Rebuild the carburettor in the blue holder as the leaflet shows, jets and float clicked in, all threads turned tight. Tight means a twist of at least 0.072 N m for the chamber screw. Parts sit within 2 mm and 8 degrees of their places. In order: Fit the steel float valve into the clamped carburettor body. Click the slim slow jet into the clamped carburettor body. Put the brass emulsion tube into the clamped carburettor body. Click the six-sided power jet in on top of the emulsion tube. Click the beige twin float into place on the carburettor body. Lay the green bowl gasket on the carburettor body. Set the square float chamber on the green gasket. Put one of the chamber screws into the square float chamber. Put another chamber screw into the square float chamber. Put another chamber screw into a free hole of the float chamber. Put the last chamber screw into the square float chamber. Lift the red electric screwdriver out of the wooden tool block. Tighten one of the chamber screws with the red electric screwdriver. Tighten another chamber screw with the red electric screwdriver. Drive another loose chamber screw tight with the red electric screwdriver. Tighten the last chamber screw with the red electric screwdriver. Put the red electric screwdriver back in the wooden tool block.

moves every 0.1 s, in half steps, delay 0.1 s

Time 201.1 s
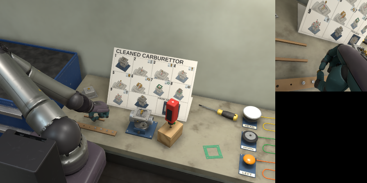C541 R462757500503600502574496568000t518535606i519553608m507543566r491540559l479540554e390640456

R628444497
R631446496
R633450497r500501499e619450540
R633452497e623454532
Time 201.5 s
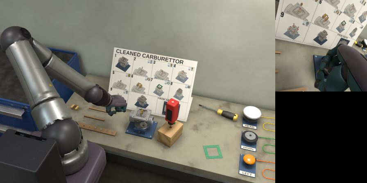C541 R483749500503600502574496568000t518535606i519553608m507544565r490541558l479541552e409630464

R631456496e624458523
R624464496e618466518
R605480495e599484517
R578492498e571498517
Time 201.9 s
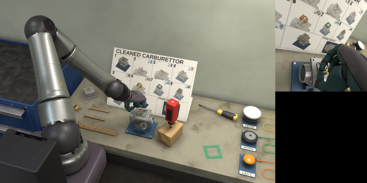C541 R500743500503600502574496568000t518535606i519553608m507544565r490541558l479541552e424625467

R547500497
hold
hold
hold
